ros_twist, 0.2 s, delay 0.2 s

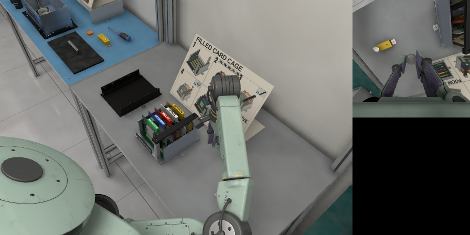R 637 -162 197, -1 0 -100, 69 73 -1, 23. Base. Camera 75 -324 989, 57 32 -76, 48 -88 0

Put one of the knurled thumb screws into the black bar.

twist: {linear: {x: 0.161, y: 0.176, z: 0.002}, angular: {x: 0.01, y: 0.00, z: 1.37}}
gripper: {position: 0.000}
cmd_vel: {linear: {x: 0.000, y: 0.000}, angular: {z: 0.00}}
